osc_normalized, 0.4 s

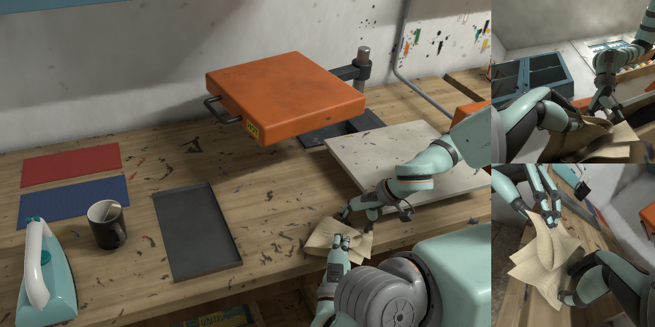R 402 51 13, 0 0 -100, 61 79 0, 30, tips 13 18 104, 18 61 105, 4 61 105. L 337 125 52, 77 -60 -24, -32 -4 -94, 0, tips 13 -32 105, 18 -44 106, 3 -44 106. Camera -271 556 832, 75 -24 -61, -32 -95 -1

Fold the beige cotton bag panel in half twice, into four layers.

[-0.001, 0.001, 0.000, 0.000, 0.000, 0.001, 0.24, 0.000, 0.000, 0.000, 0.000, 0.000, 0.000, 0.000, 0.000, 0.000, 0.017, 0.027, 0.055, -0.111, 0.061, -0.015, 1.00, 0.000, 0.000, 0.000, 0.000, 0.000, 0.000, 0.000, 0.000, 0.000]
